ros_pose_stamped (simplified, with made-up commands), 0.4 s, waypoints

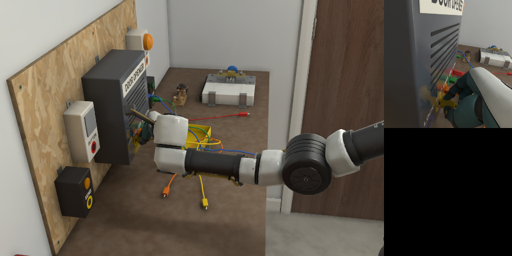R 696 -446 129, 58 -22 -79, 0 -96 26, 0, tips 8 42 121, 15 62 126, 7 45 63, -10 43 56, -22 42 51. Base. Camera 371 474 700, 17 -86 -49, -98 -18 -2
pose: {position: {x: 0.6963, y: -0.4464, z: 0.1294}, orientation: {x: 0.945, y: 0.040, z: 0.300, w: 0.127}}
gripper: {position: 0.0000}
thumb: {thumb_x: 0.0084, thumb_y: 0.0419, thumb_z: 0.1213}
index: {index_x: 0.0154, index_y: 0.0624, index_z: 0.1256}
middle: {middle_x: 0.0068, middle_y: 0.0447, middle_z: 0.0626}
ring: {ring_x: -0.0100, ring_y: 0.0431, ring_z: 0.0561}
little: {little_x: -0.0220, little_y: 0.0418, little_z: 0.0507}
base: {forward: 0.0000, left: 0.0000, turn_left: 0.000}

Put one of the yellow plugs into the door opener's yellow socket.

pose: {position: {x: 0.7044, y: -0.4377, z: 0.1263}, orientation: {x: 0.944, y: 0.046, z: 0.303, w: 0.121}}
thumb: {thumb_x: 0.0184, thumb_y: 0.0639, thumb_z: 0.1113}
index: {index_x: 0.0211, index_y: 0.0314, index_z: 0.1112}
middle: {middle_x: 0.0068, middle_y: 0.0447, middle_z: 0.0630}
ring: {ring_x: -0.0107, ring_y: 0.0429, ring_z: 0.0565}
little: {little_x: -0.0217, little_y: 0.0418, little_z: 0.0515}
base: {forward: -0.0001, left: 0.0000, turn_left: -0.001}
